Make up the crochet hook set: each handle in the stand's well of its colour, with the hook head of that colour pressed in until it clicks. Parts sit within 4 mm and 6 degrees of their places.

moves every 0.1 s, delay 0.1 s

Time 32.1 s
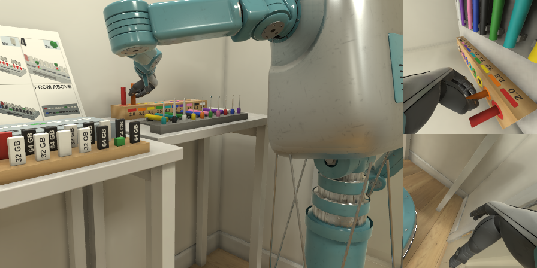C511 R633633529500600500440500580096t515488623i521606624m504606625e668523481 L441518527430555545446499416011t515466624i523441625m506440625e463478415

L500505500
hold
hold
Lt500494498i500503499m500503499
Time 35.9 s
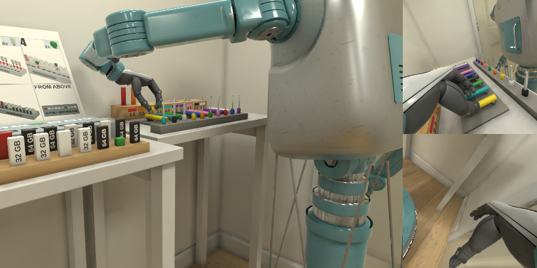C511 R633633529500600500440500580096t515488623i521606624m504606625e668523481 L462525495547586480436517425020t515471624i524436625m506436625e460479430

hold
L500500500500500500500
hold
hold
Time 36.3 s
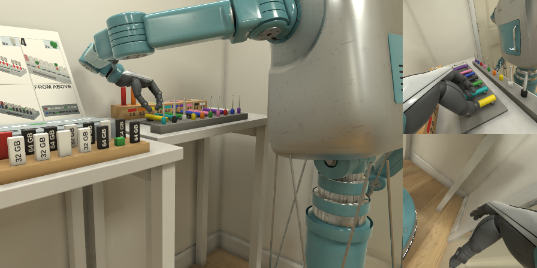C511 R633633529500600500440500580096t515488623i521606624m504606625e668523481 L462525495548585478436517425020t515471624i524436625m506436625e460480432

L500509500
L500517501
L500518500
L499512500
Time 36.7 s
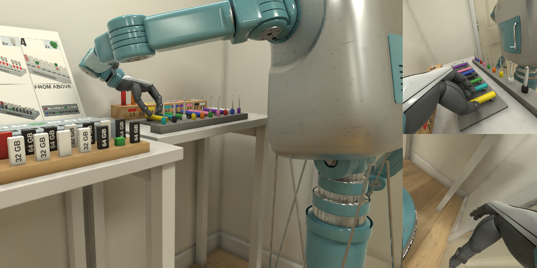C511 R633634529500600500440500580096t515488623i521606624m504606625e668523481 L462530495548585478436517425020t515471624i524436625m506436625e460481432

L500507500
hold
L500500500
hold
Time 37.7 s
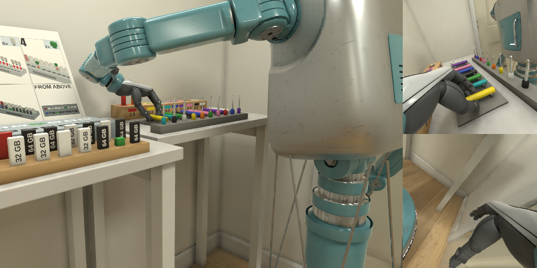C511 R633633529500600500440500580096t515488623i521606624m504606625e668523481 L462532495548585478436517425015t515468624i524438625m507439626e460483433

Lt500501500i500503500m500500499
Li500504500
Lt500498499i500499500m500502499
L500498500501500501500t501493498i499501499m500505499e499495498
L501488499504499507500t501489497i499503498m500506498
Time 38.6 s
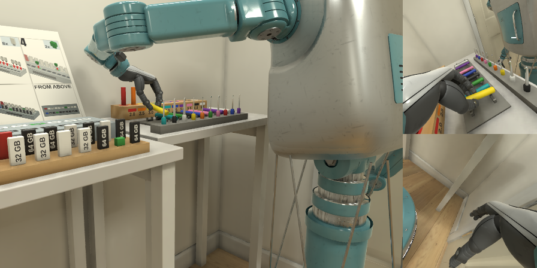C511 R633633529500600500440500580096t515488623i521606624m504606625e668523481 L462523495531594490435513425011t515466624i524440625m506440625e460476424

L503464501510497515500
L503465505510497515500
L503467510510497516500
L502470516511497516500
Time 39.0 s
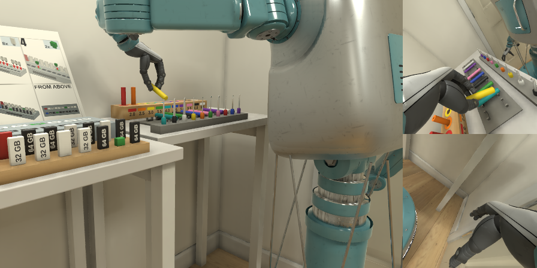C511 R633633529500600500440500580096t515488623i521606624m504606625e668523481 L462508497509600505436509424011t515466624i524440625m506440625e463469413

L502474521511497516500
L502480526510497516500
L503484530510497516500
L501489532510497516500
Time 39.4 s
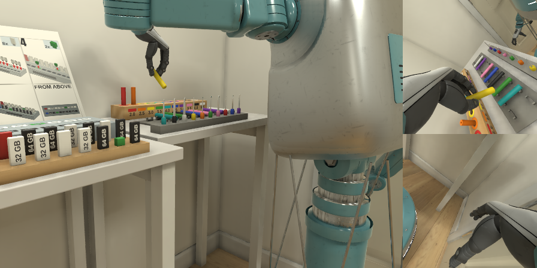C511 R633633529500600500440500580096t515488623i521606624m504606625e668523481 L462499505488598518437506422011t515466624i524440625m506440625e463467412

L498493532510497516500e495499514
L493498532510497516500
L489502531511497516500
L485509527511497516500
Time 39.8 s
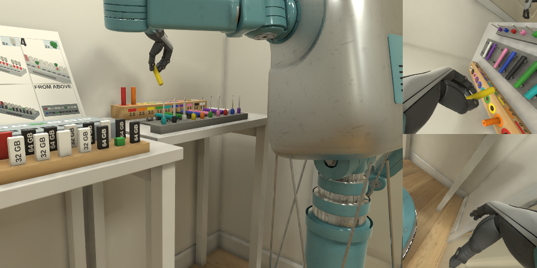C511 R633633529500600500440500580096t515488623i521606624m504606625e668523481 L460495521462587531440503420011t515466624i524440625m506440625e461467418

L481515523510497516500
L480520520510497517500
L480523517510497517500
L486525512510497517500
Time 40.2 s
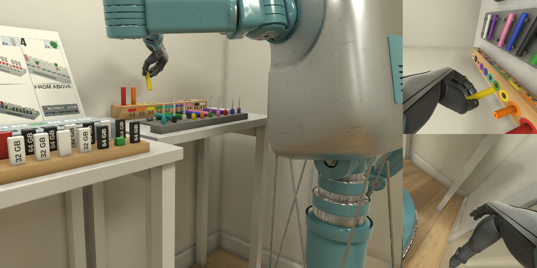C511 R633633529500600500440500580096t515488623i521606624m504606625e668523481 L452500531442570541443501418011t515466624i524440625m506440625e460471422

L491524508509497515500t499491498m500506498
L496519503506498510500
L498512500
L499505500
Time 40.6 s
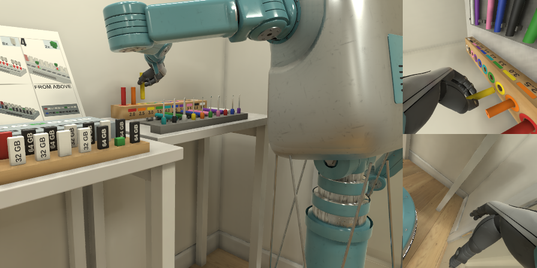C511 R633633529500600500440500580096t515488623i521606624m504606625e668523481 L448508534430554546446500416011t515466624i524440625m506440625e461477422

hold
L500501500
hold
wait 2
L500505499499500500500
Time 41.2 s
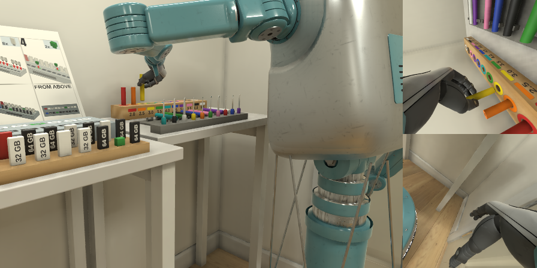C511 R633633529500600500440500580096t515488623i521606624m504606625e668523481 L448509534429554545446500416011t515466624i524440625m506440625e461477422

L501510499497500500500
L501511500
L500509500t500491497i499502499m500506497
L500505500
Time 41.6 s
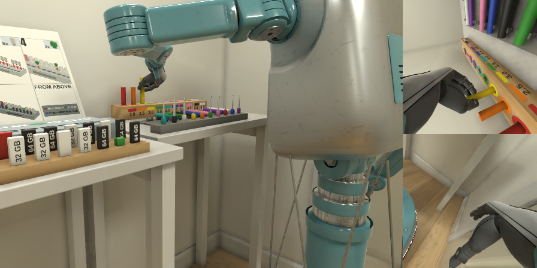C511 R633634529500600500440500580096t515488623i521606624m504606625e668523481 L448513534429555544446498416011t515466624i524440625m506440625e461478422

L500502500
hold
hold
L500507500
L500513500
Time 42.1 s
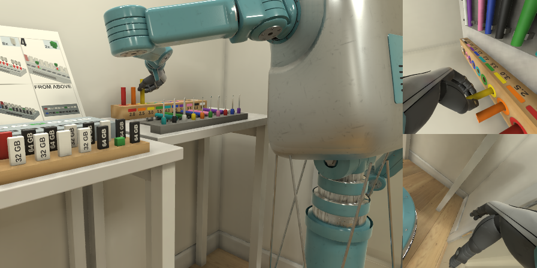C511 R633633529500600500440500580096t515488623i521606624m504606625e668523481 L448513534429555544446498416011t515466624i523440624m507440625e461479422

L500516500
L500513500
L500509500
L500505500
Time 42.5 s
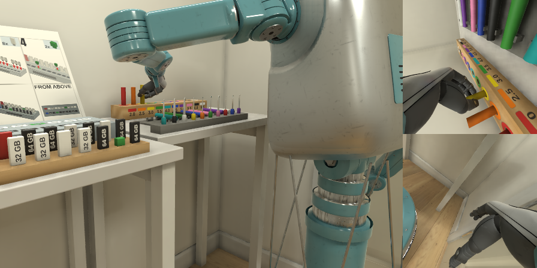C511 R633633529500600500440500580096t515488623i521606624m504606625e668523481 L448519534429555544446498416011t515466624i523440624m507440625e461481423

L500502500
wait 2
Lt500495499i500501500m500503499
Lt501500500i500500501m500501500
Lt500501500i500499500m500499500
Lt500502500i500498500m500498500
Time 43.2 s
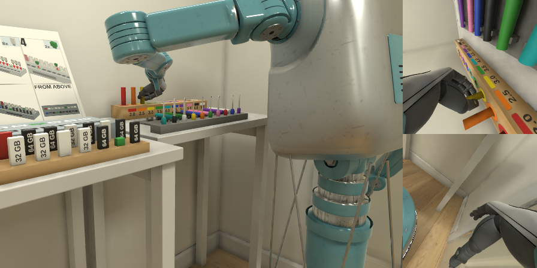C511 R633633529500600500440500580096t515488623i521606624m504606625e668523481 L448520534429555544446498416012t515467624i523439625m507440625e461482423

Lt500502500i500497500m500497500
Li500497500
Lt500502500i500499500m500498500
Lt500502500
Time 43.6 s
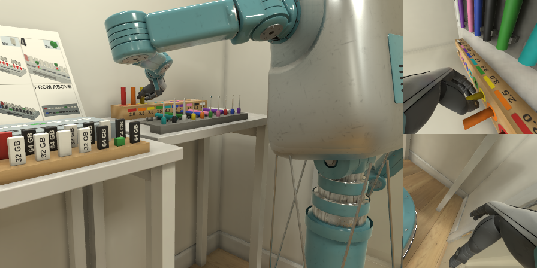C511 R633633529500600500440500580096t515488623i521606624m504606625e668523481 L448520534429555544446498416018t515469624i523436625m507437625e461482423

hold
Li500499500
L502495498498501496500
L506487496494502490500
L509481493491502486500
L511480492490503484500
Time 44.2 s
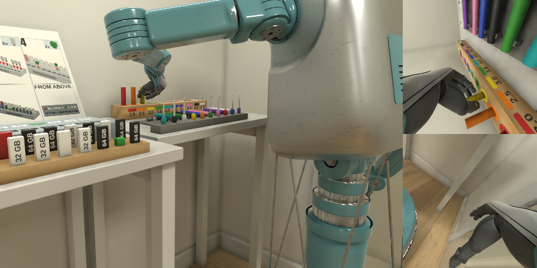C511 R633633529500600500440500580096t515488623i521606624m504606625e668523481 L449518533434561543445498417020t515471624i523436625m507436625e461479423

L512481491490503483500
L511481490490503483500
L512482488490503483500
L512485487490503483500e499490501
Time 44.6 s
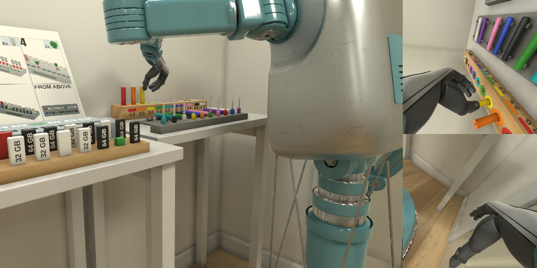C511 R633633529500600500440500580096t515488623i521606624m504606625e668523481 L454512530449578536442499419020t515471624i523436625m507436625e460473423

L513488487490503483500e499491502
L514491486490503483500
L515497486490503484500
L515501486490502484500
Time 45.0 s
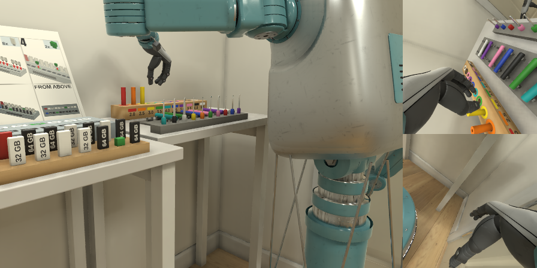C511 R633634529500600500440500580096t515488623i521606624m504606625e668523481 L461506523474593524438503422020t515471624i523436625m507436625e460469424

L514506487490502484500
L512512488490503483500
L511516490491503483500
L509518491491503484500
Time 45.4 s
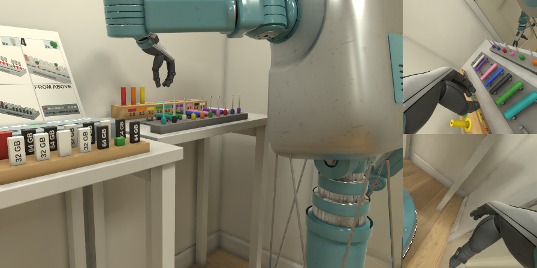C511 R633633529500600500440500580096t515488623i521606624m504606625e668523481 L467509517497599511436507423020t515471624i523436625m507436625e459470425

L508520492490503484500
L507521493490503484500
L506522494490503484500
L506523494490503484500
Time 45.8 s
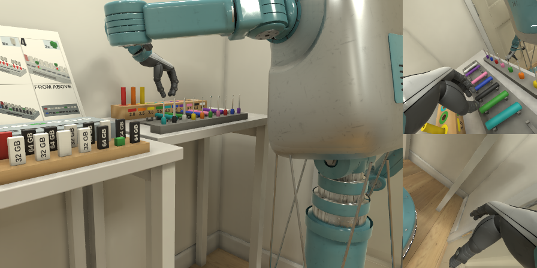C511 R633633529500600500440500580096t515488623i521606624m504606625e668523481 L472517513521598497435512425020t515471624i523436625m507436625e459475429

L505520496490503484500
L503516498490502484500e500510521
L502510499492502487500
hold
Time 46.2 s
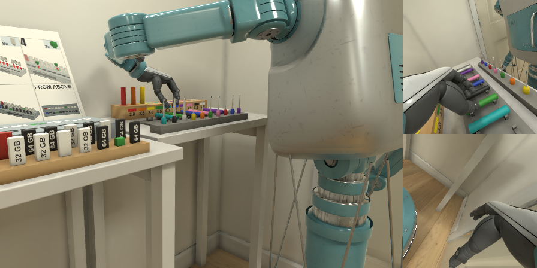C511 R633633529500600500440500580096t515488623i521606624m504606625e668523481 L475524510543589482435516426020t515471624i523436625m507436625e459480437

L500501499
hold
hold
hold
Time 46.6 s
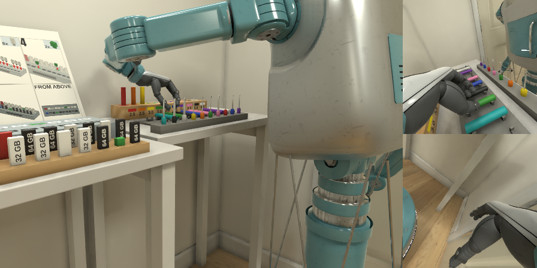C511 R633633529500600500440500580096t515488623i521606624m504606625e668523481 L475525510547585479435517426020t515471624i523436625m507436625e459481439

L501509500
L501517500499501500500
L501518501
L500512501500500500500
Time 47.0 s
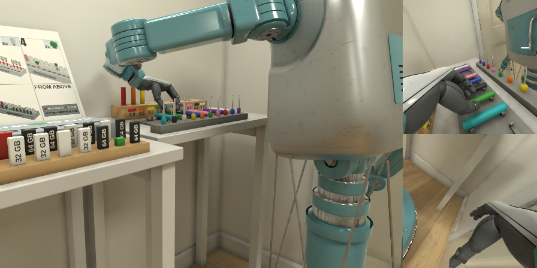C511 R633633529500600500440500580096t515488623i521606624m504606625e668523481 L475530510547585478435517426020t515471624i523436625m507436625e460482440

L500507500
hold
hold
hold
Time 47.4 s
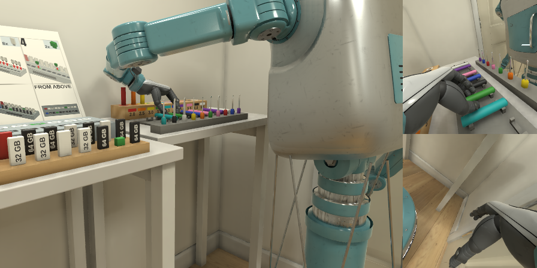C511 R633633529500600500440500580096t515488623i521606624m504606625e668523481 L475532510547585478435517426020t515471624i523436625m507436625e460484441

Lt500495500i500503500m500505500
L500501500
Lt500495500i500503501m500505500
L500501500t500495500i500504501m499500500
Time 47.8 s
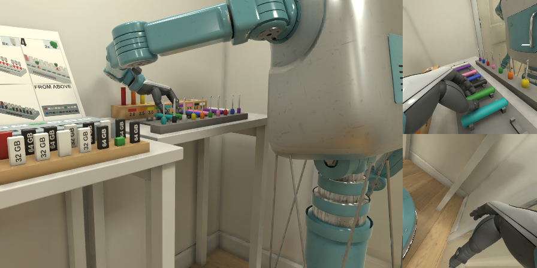C511 R633633529500600500440500580096t515488623i521606624m504606625e668523481 L475532510547585478435517426014t515467625i523438625m507439626e460484441

Lt500500499i500504500
Lt500498499i500502499m499502499
Lt500494498i500503498m500505498
L500499500501500501500t501490498i499504499m500506498
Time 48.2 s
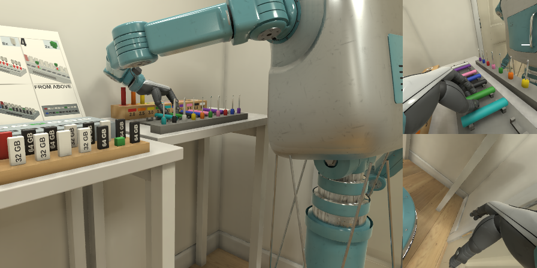C511 R633634529500600500440500580096t515488623i521606624m504606625e668523481 L475532510547585478435517426013t515467624i524439626m506439626e460484441

L501488499504499506500t501488497i499506499m500506498
L502476498508498512500
L502468498510497516500i499506498
L502466499510497517500
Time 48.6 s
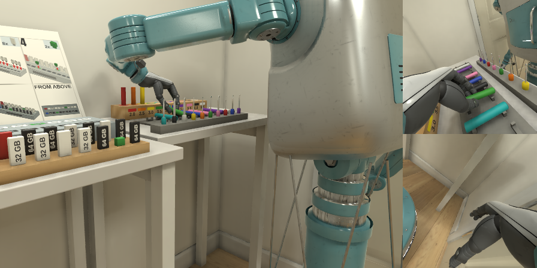C511 R633633529500600500440499580096t515488623i521606624m504606625e668523481 L475526510537592486435515426011t515466624i524440626m506440626e459481436

L502466499510497516500
L502466500510497516500
L502466502510497516500e502482482
L501467505510497515500e502483486
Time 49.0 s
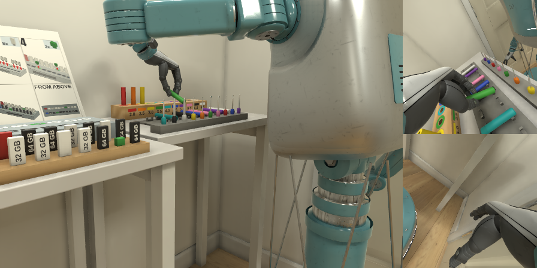C511 R633633529500600500440500580096t515488623i521606624m504606625e668523481 L475512511514599501435510425011t515466625i523440626m506440626e460473425

L499470510510497515500
L497473515510497516500
L495477520510497516500
L494482523510497516500
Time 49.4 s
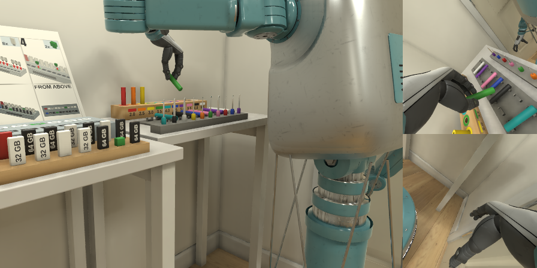C511 R633634529500600500440500580096t515488623i521606624m504606625e668523481 L474500516491598515437506423011t515466625i523440626m506440626e460468422

L491487525510497516500
L488492527510497516500
L486498526510497516500
L484504525511497516500
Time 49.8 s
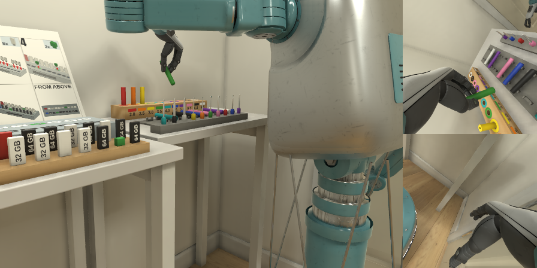C511 R633633529500600500440500580096t515488623i521606624m504606625e668523481 L469495527468591528439503421011t515466625i523440626m506440626e459467427

L481510522511497517500
L480515520510497517500
L481520518510497516500
L482523516510497516500
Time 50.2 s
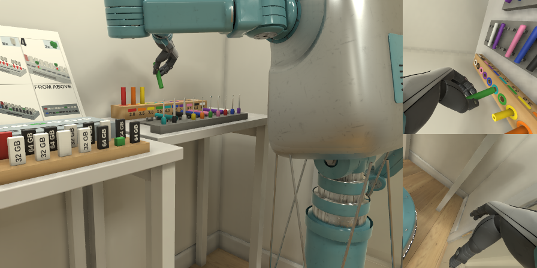C511 R633633529500600500440500580096t515488623i521606624m504606625e668523481 L460499537447575538442501418011t515466625i523440626m506440626e459470430

L487524511510497517500
L492523507509497516500
L497518503506498510500
L499512501e501506500
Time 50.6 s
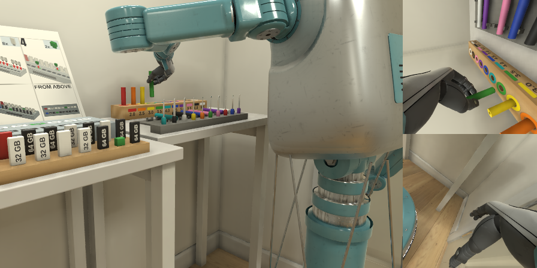C511 R633633529500600500440500580096t515488623i521606624m504606625e668523481 L455507542430556545446499416011t515466625i523440626m506440626e459477431

L500505500501500501500
L499502500
hold
hold
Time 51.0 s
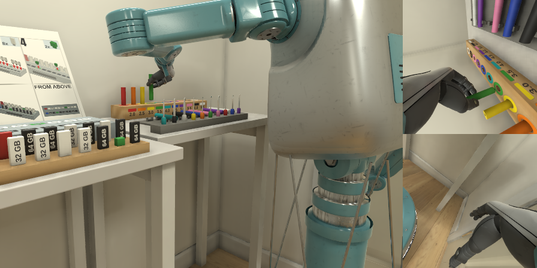C511 R633633529500600500440500580096t515488623i521606624m504606625e668523481 L454509542429554545446500416011t515466625i523440626m506440626e460478430

hold
L500506499
L500511499
L500512499499500500500
L500508500
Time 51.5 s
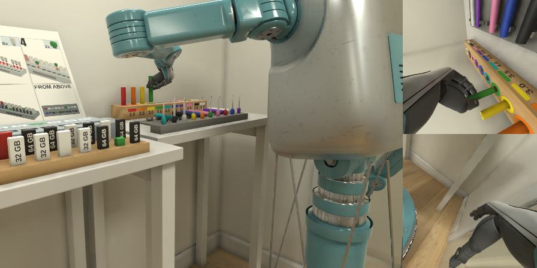C511 R633633529500600500440500580096t515488623i521606624m504606625e668523481 L454512542429554545446500416011t515466625i523440626m506440626e460479430

L500505500
hold
hold
hold
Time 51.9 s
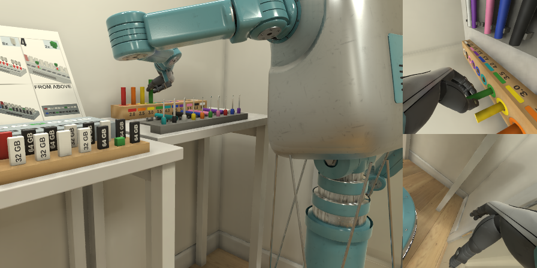C511 R633633529500600500440500580096t515488623i521606624m504606625e668523481 L454514542429555545446499416011t515466625i523440626m506440626e460480430

L500506500
L500513500
L500516500
L500513500
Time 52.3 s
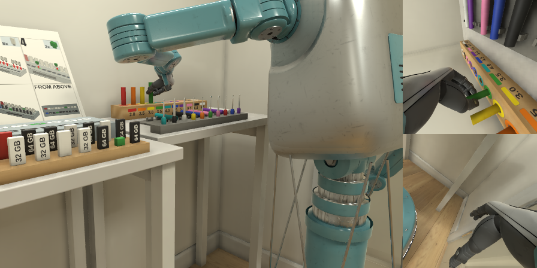C511 R633633529500600500440500580096t515488623i521606624m504606625e668523481 L454517542429555545446499416011t515466625i523440626m506440626e460481430

L500509500
L500505500
L500502500
hold
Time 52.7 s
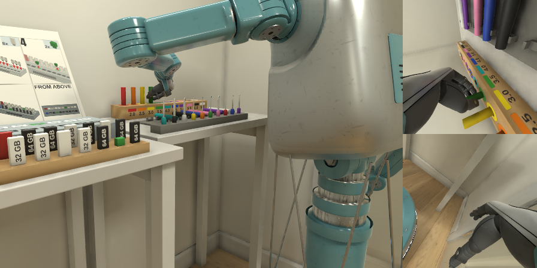C511 R633633529500600500440500580096t515488623i521606624m504606625e668523481 L454520542429555545446499416010t515466625i523440626m506440626e461483430

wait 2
Lt501492497i500504498m500504498
Lt500497499i500501499m500502499
Lt500501500i500499500m500499500
L500501500t500501500i500498500m500498500
Lt500502500i500498500m500498500
Lt500502500i500497500m500497500
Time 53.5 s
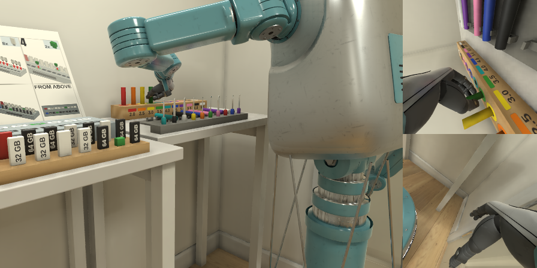C511 R633633529500600500440500580096t515488623i521606624m504606625e668523481 L454521542429555545446499416013t515467625i524439625m506439626e461484430

Lt500504500i500496500m500496500
Li500498500m500497500
Lm500499500
Lt501500500
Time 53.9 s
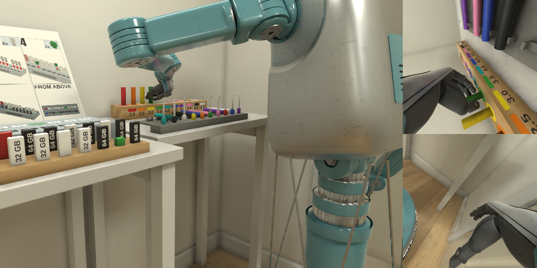C511 R633633529500600500440500580096t515488623i521606624m504606625e668523481 L454521542429555545446499416021t515471625i524435625m507435626e461484430

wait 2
L500498499500500499500
L504491497496501494500
L509482494492502488500
L512477491490503484500
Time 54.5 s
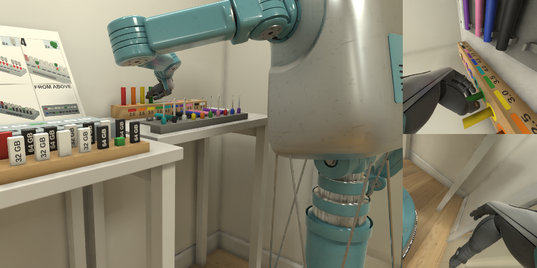C511 R633633529500600500440500580096t515488623i521606624m504606625e668523481 L455520541431558544445499416020t515471624i524436625m507435626e460482430

L513478489490503483500
L514478487490503483500
L513480486490503483500
L510483482490503483500
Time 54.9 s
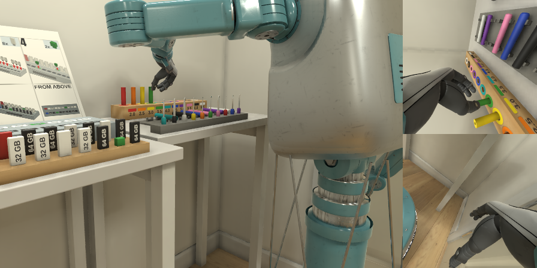C511 R633633529500600500440500580096t515488623i521606624m504606625e668523481 L461511536449577537442500419020t515471624i524436625m507435626e459473429

L507488478490503483500
L503492475490503483500
L498496474490503483500
L495500474490503483500
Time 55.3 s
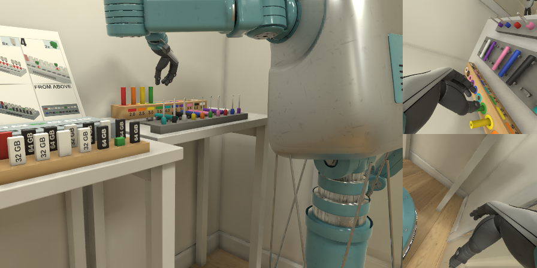C511 R633633529500600500440500580096t515488623i521606624m504606625e668523481 L465506527470592527439503421020t515471624i524436625m507435626e459469426

L494503474489503483500
L495506474489503484500
L497510476490503484500
L499514478490502484500e500501499
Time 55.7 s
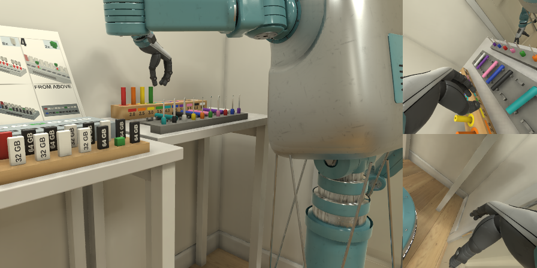C511 R633633529500600500440500580096t515488623i521606624m504606625e668523481 L464507516494599513436507423020t515471624i524436625m507435626e460469423

L501518481490502483500
L502521485490503484500
L504524487490503484500
L506526490489503484500
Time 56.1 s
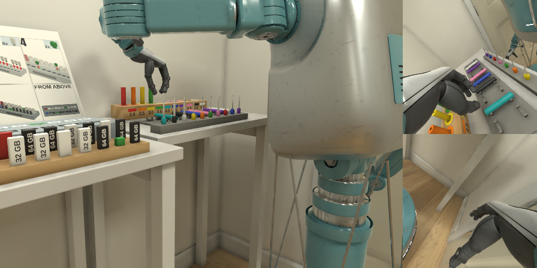C511 R633633529500600500440500580096t515488623i521606624m504606625e668523481 L465514507518598499436511424020t515471624i524436625m507435626e460471424

L507525492489503484500
L505520496490503484500
L502514498491503485500
L501507499494502490500
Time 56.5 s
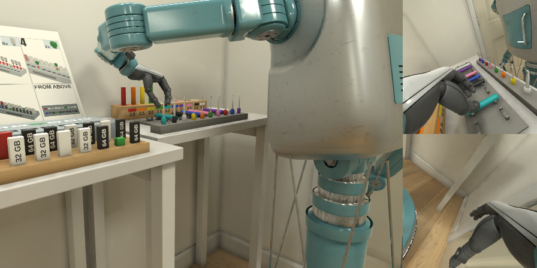C511 R633633529500600500440500580096t515488623i521606624m504606625e668523481 L468524503540590484436515425020t515471624i524436625m507435626e459477431

L501503500
hold
L500500500
hold
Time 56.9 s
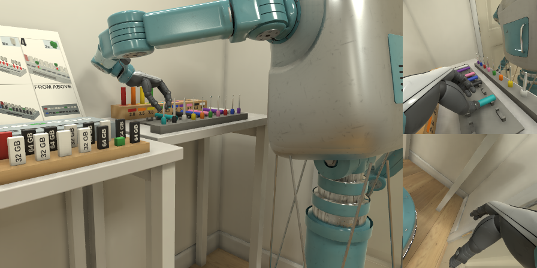C511 R633633529500600500440500580096t515488623i521606624m504606625e668523481 L469525503548585478436517425020t515471624i524436625m507435626e459479435

hold
L500508501
L500516501500501500500
L500518501
L499513500
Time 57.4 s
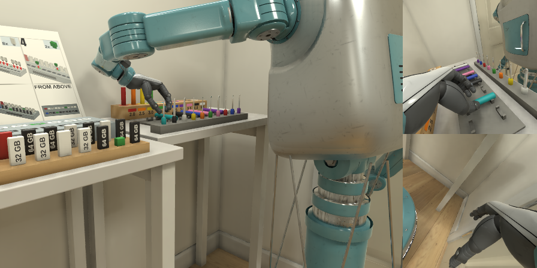C511 R633633529500600500440500580096t515488623i521606624m504606625e668523481 L469528503548585478435517426020t515471624i524436625m507435626e459480436

L500507500
L500502500
hold
hold
